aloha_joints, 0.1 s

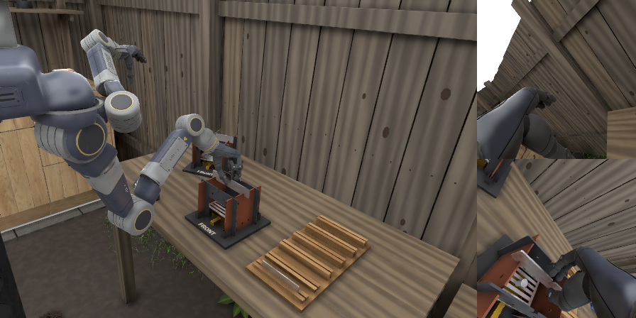R joints -18 30 5 95 -28 -88 0, 558 -177 174, 3 -34 -94, 100 -3 4, 19, tips 15 30 124, 24 64 126, 6 64 125, -10 41 62, -22 40 57. L joints -43 84 57 118 -54 -68 -40, 521 338 449, 47 27 -84, -73 -43 -54, 96, tips 15 12 123, 21 -106 124, 4 -106 125, -13 -107 122, -28 -104 102. Torso joints 630. Base. Camera -112 -864 695, 65 63 -42, 72 -69 6
[-0.753, 1.463, 0.997, 2.053, -0.943, -1.187, -0.706, 1.00, 0.015, 0.012, 0.123, 0.021, -0.106, 0.124, 0.004, -0.106, 0.125, -0.013, -0.107, 0.122, -0.028, -0.104, 0.102, -0.318, 0.527, 0.081, 1.659, -0.486, -1.540, 0.002, 0.20, 0.015, 0.030, 0.124, 0.024, 0.064, 0.126, 0.006, 0.064, 0.125, -0.010, 0.041, 0.062, -0.022, 0.040, 0.057, 0.630, 0.000, 0.000, 0.000]

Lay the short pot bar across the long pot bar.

[-0.753, 1.463, 0.997, 2.053, -0.943, -1.187, -0.706, 1.00, 0.015, 0.012, 0.123, 0.021, -0.106, 0.124, 0.004, -0.106, 0.125, -0.013, -0.107, 0.122, -0.028, -0.104, 0.102, -0.313, 0.555, 0.081, 1.681, -0.485, -1.573, -0.021, 0.20, 0.015, 0.030, 0.124, 0.024, 0.064, 0.125, 0.006, 0.064, 0.125, -0.010, 0.041, 0.064, -0.022, 0.040, 0.058, 0.630, 0.000, 0.000, 0.000]
